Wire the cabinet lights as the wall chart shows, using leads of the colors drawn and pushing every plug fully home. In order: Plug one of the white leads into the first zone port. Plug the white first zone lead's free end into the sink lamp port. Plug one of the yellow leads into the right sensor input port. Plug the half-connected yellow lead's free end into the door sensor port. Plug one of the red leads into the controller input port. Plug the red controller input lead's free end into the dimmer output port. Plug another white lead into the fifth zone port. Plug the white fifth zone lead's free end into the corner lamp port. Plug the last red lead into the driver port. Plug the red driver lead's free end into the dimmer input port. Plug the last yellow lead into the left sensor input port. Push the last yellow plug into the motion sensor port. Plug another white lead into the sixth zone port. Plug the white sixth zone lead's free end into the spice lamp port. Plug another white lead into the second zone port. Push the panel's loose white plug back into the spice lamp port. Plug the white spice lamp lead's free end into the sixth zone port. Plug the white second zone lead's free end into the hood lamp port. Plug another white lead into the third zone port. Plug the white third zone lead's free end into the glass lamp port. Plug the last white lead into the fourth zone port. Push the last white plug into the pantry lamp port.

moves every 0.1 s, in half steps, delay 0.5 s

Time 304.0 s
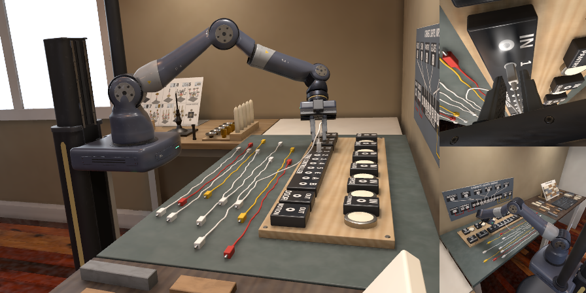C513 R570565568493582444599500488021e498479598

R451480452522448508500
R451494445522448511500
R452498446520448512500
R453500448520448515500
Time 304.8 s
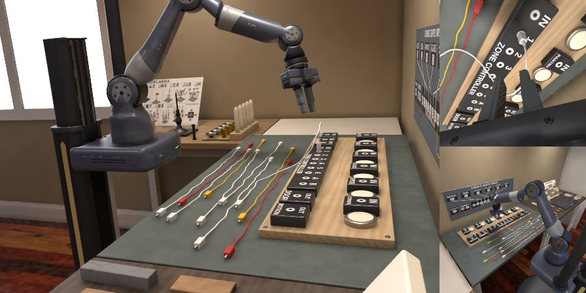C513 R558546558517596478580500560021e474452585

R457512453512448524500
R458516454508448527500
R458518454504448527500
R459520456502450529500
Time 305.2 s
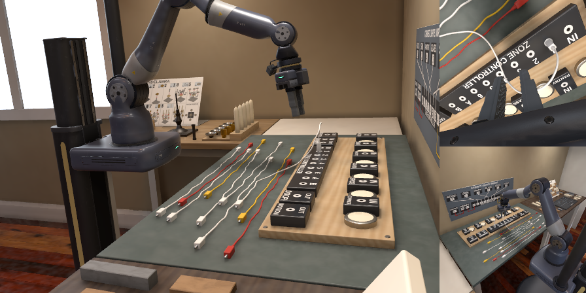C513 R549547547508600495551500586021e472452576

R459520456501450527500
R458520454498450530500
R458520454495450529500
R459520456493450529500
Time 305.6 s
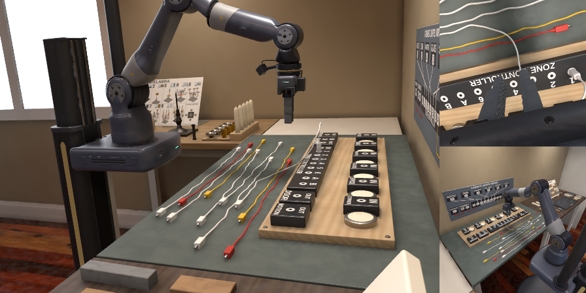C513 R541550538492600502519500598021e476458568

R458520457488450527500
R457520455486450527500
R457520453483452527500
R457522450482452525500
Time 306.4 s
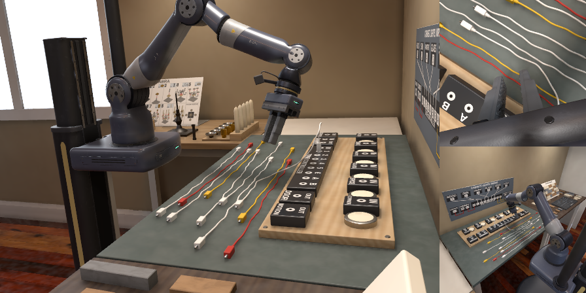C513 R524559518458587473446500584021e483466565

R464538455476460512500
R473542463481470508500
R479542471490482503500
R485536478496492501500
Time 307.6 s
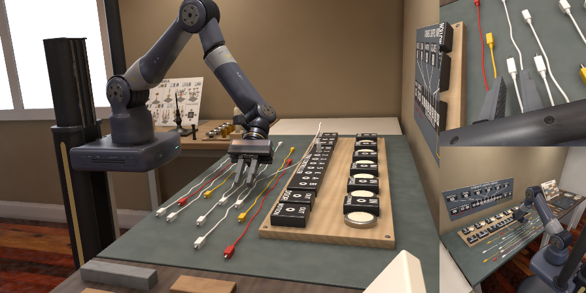C513 R506578495472559424406500535021e485472560

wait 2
R495502484
R489508468
R485520458500502500500
R484528461
R488526472
R492518483
R497508493
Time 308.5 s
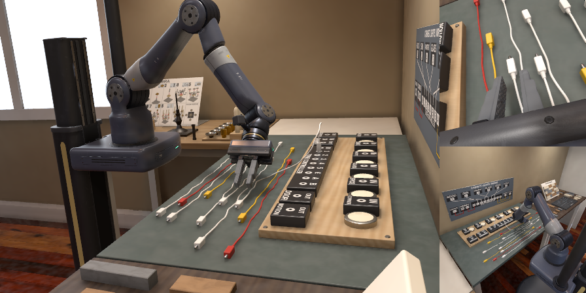C513 R506578492472559424406500535021e484473557

hold
R498498501
hold
R498498501500500500479
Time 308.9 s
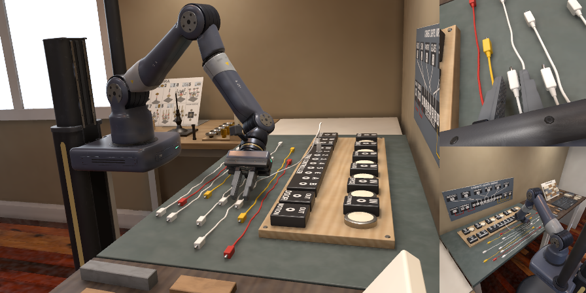C513 R503584485471559424407500536021e485477552

hold
hold
hold
R497496500
R500482500502500499500
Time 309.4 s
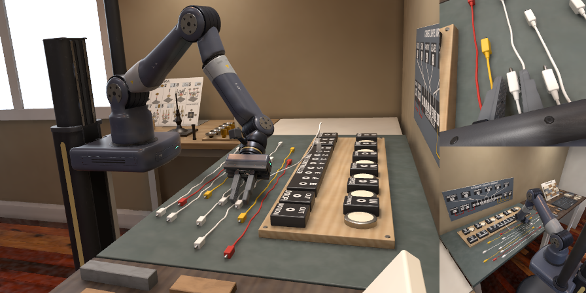C513 R503585485471559424407500536016e485478552

R501462502502502496500
R506438508507504492500
R517424517510508487500
R544426542515512480500
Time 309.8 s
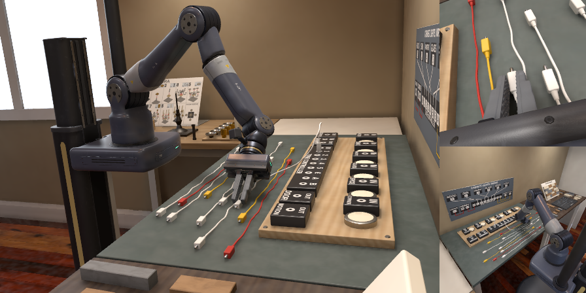C513 R503584485471559424407500536012e485478552

R567440564518516478500
R582450577521518475500
R588456581524518473500
R589460582525518470500
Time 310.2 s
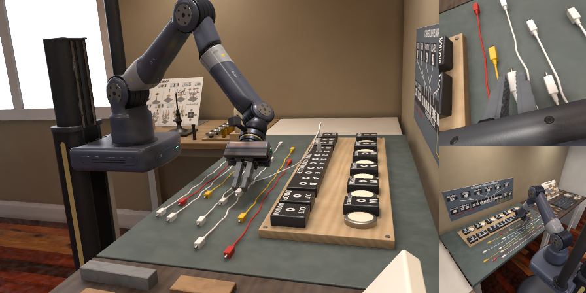C513 R505573486472564428408504539012e479468556

R589460582526520469500
R587460584526522469500
R587460584527522466500
R592460586528522465500
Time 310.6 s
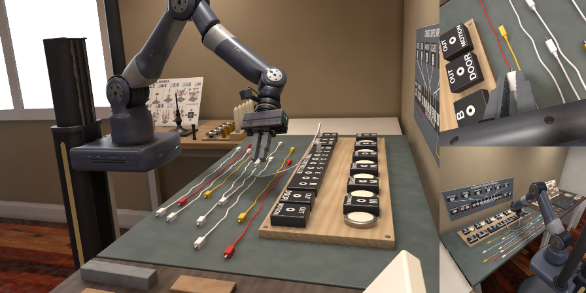C513 R524560504478580444416514553012e478461565

R592464586528522465500
R593472587528522465500
R594482589528522465500
R597492589529522466500
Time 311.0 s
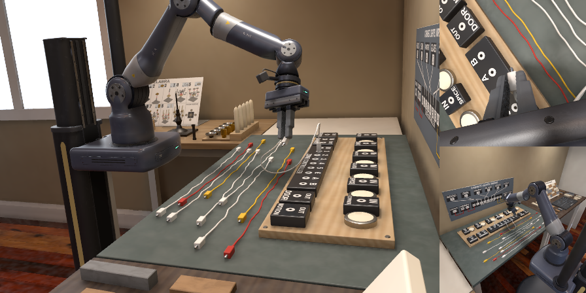C513 R541553520490592461428521566012e478459571

R597496589529522466500
R597500589528522465500
R594502589527522466500
R595502590525520467500
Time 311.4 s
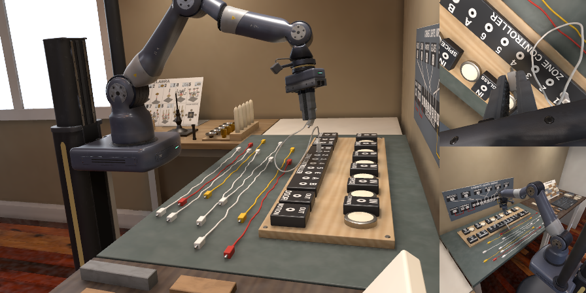C513 R561546539510598481446522581012e481460575

R594508586525520470500
R587532574523518471500
R576558557520516474500
R556576535517514476500
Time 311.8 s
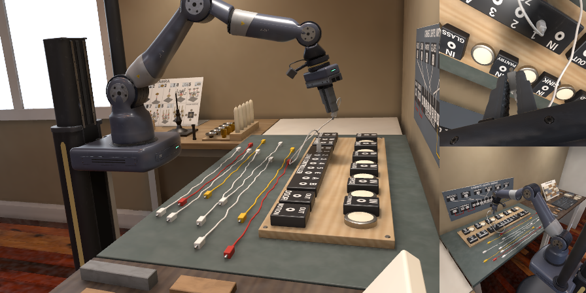C513 R585546561535594499466513593012e486464579

R535582515513512482500
R521572504
R514558502
R508536501
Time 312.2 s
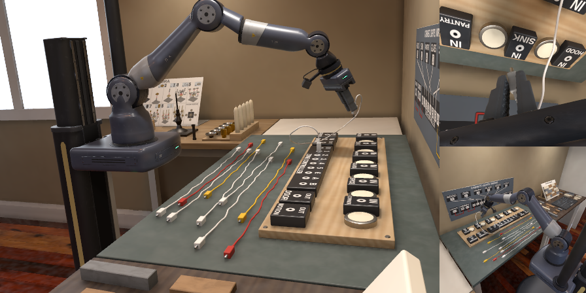C513 R603554576552585508480503598012e494473583

R503520500
R499506498
hold
hold
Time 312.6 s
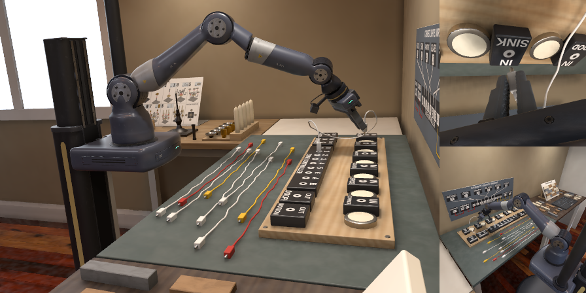C513 R608568578558581509484500599012e499482583

hold
hold
R498498497
hold
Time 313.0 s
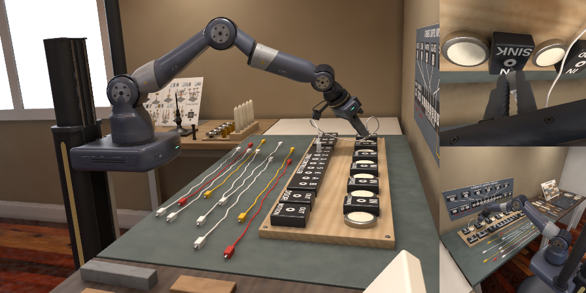C513 R609570578558581509484500599012e500484583

R497498500502500499500
R497498500
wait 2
R497504500
R496508501
R497510502
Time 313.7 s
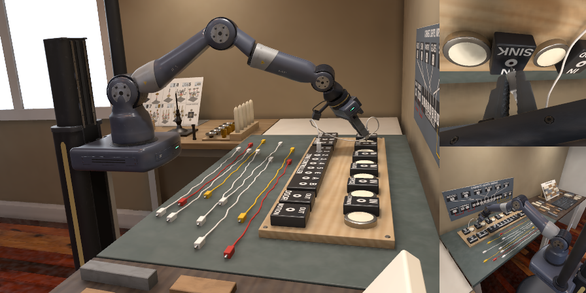C513 R609570578558581510484500599012e500484583

R497510502
R497510500
R497512500
R497514500
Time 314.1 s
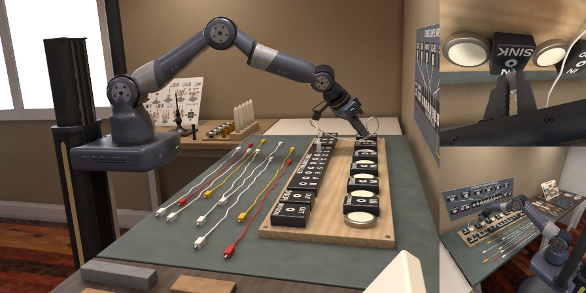C513 R609570577558581510484500599012e500485583

R497518500
R497520500
R497524500
R497528500
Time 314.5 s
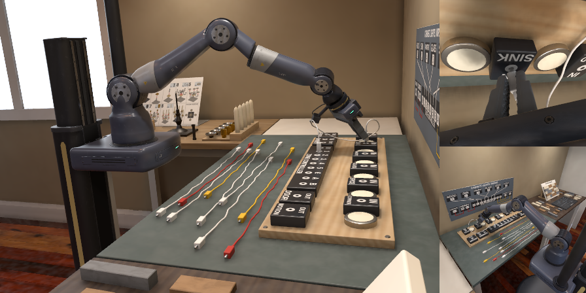C513 R609572578559580510484500599012e501485583

hold
R497516500
R497512500
R497508500
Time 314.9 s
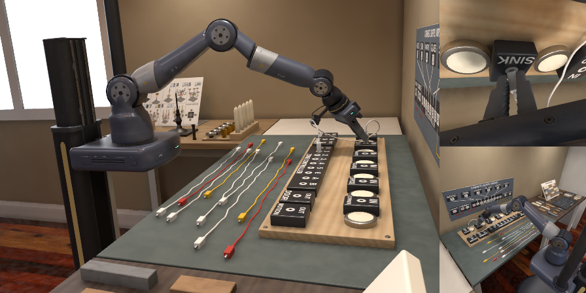C513 R608574578559580510484500599012e501486583

R497504500
hold
hold
R497498500500500500500
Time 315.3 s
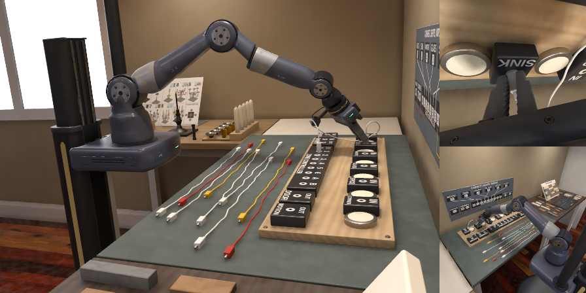C513 R609574578559580510484500599012e501486583

hold
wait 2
R499498498500500500510
R499498498500500500509
hold
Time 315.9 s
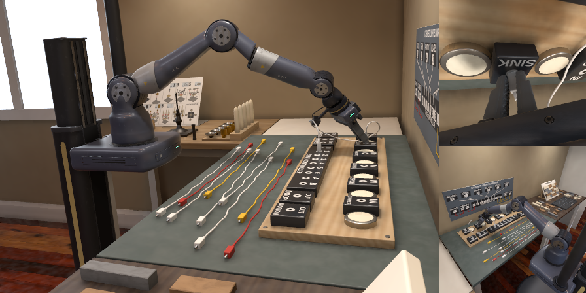C513 R609574578559580510484500599012e501486583

hold
R497496500
R492482499
R484464500500500503500
R478440498497496505500
R472420494493494511500
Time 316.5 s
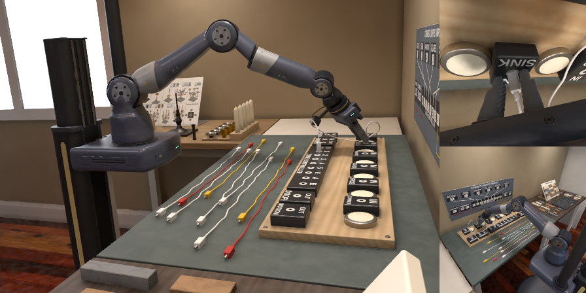C513 R609574578559580510484500599022e501486583

R463402486487490516500
R450400476482486522500
R432424450478484527500
R418460423477482529500
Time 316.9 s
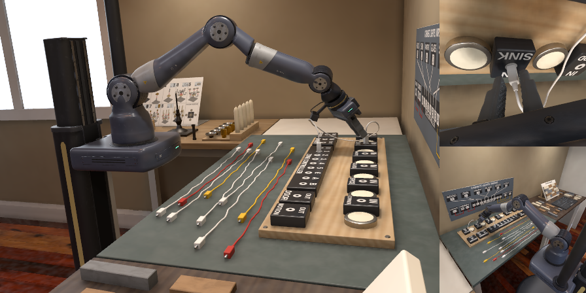C513 R606567578557582510483501598021e498480583

R408484404475480530500
R406494401475480533500
R404500400472478535500
R406502398472478535500
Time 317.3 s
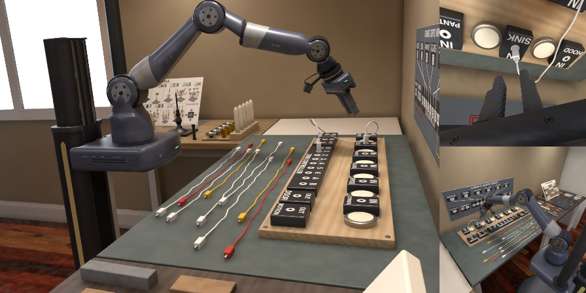C513 R596548572544590503473510596021e491469583

R404504400472478535500
R403508398470478537500
R406516401470478537500
R408526402470478537500
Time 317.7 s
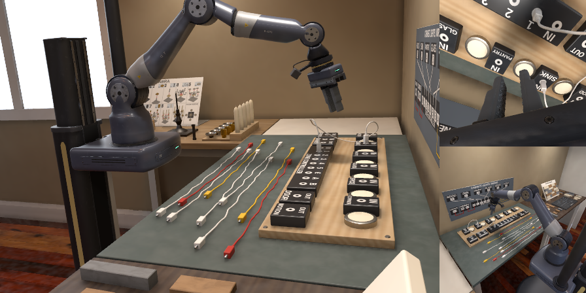C513 R576546551522597491455519587021e486464577

R410532403470478537500
R408536404470478537500
R411536408473478534500
R412536409475478533500
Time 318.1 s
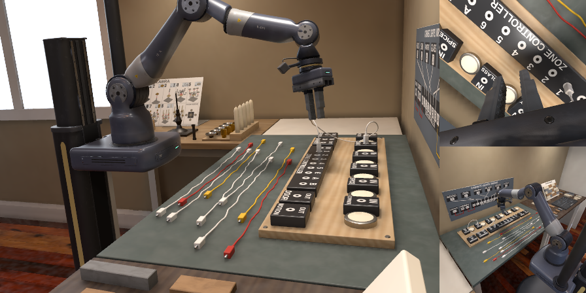C513 R557548530500596472437522574021e482462573

R411536408474480531500
R415536409474480528500
R415538409477482529500
R417540413478484527500
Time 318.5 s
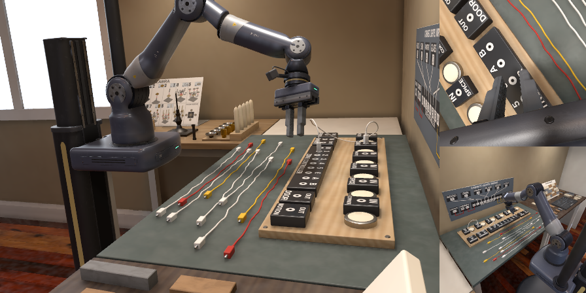C513 R536556507482584449419516556021e481463568

R429546421480484523500
R447550437485488517500
R465550456490492510500
R479544471
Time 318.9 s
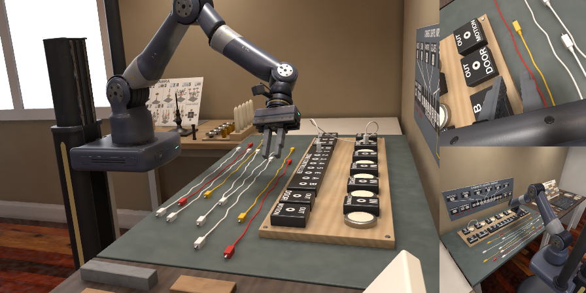C513 R518564487473569432410506543021e480467560

R489528483
R493516491
hold
R497502500
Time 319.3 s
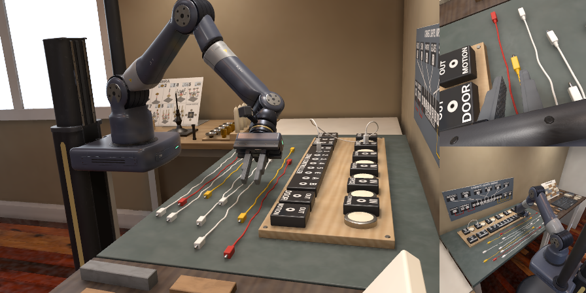C513 R508575475472559424406500535021e481474551

hold
hold
R493504485
R486510470500498500500
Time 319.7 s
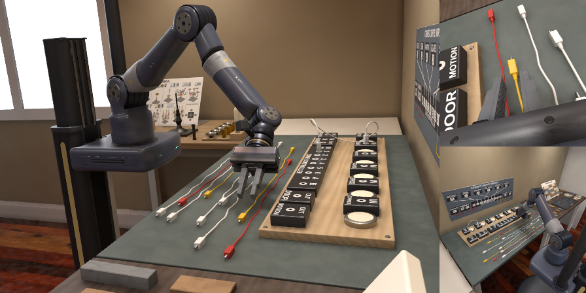C513 R507578473472559424406500535021e482477549

R483522463
R486530463
R489528473
R493518485
R495506494
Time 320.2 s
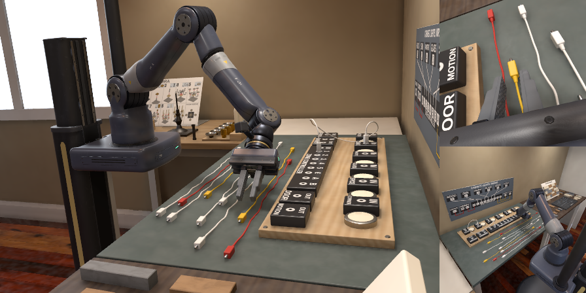C513 R506580469472559424406500534021e481479546

hold
R498500501
hold
hold
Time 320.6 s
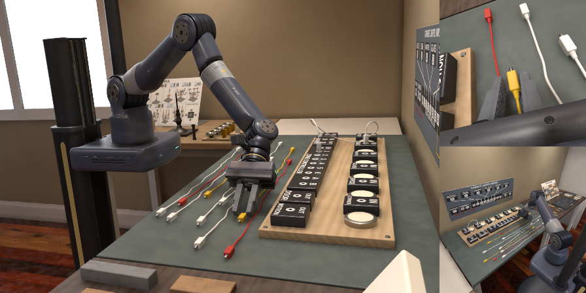C513 R504585464472559424406500534021e481484542

hold
R498500501500498500479
hold
hold
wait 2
